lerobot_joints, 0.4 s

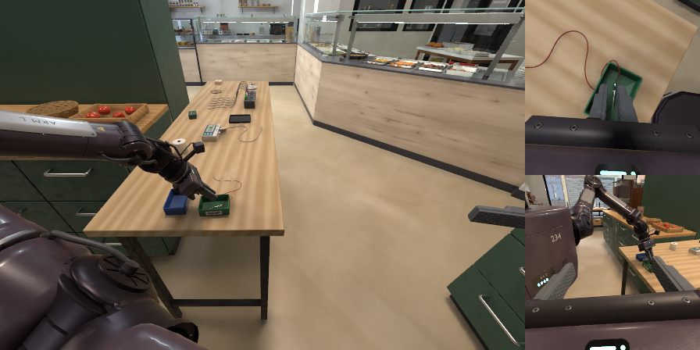R joints 53 63 -30 119 -42 63 -108, 352 -73 312, -38 92 -7, 92 38 11, 110. L joints 26 129 -54 119 -19 26 -92, 398 469 62, 50 -24 -83, -43 -90 0, 13. Torso joints 626. Camera 122 54 500, 63 49 -61, 61 -79 0
{"right_j1.pos": 53.0, "right_j2.pos": 63.3, "right_j3.pos": -30.2, "right_j4.pos": 119.3, "right_j5.pos": -42.4, "right_j6.pos": 63.5, "right_j7.pos": -108.3, "right_grip.pos": 100, "left_j1.pos": 26.5, "left_j2.pos": 129.1, "left_j3.pos": -53.7, "left_j4.pos": 119.3, "left_j5.pos": -19.2, "left_j6.pos": 25.7, "left_j7.pos": -92.0, "left_grip.pos": 12, "t1.pos": 625.6}

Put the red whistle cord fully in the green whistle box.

{"right_j1.pos": 53.0, "right_j2.pos": 63.3, "right_j3.pos": -30.3, "right_j4.pos": 119.3, "right_j5.pos": -42.4, "right_j6.pos": 63.5, "right_j7.pos": -108.3, "right_grip.pos": 100, "left_j1.pos": 28.1, "left_j2.pos": 129.4, "left_j3.pos": -50.3, "left_j4.pos": 118.5, "left_j5.pos": -22.7, "left_j6.pos": 20.9, "left_j7.pos": -80.7, "left_grip.pos": 17, "t1.pos": 625.6}
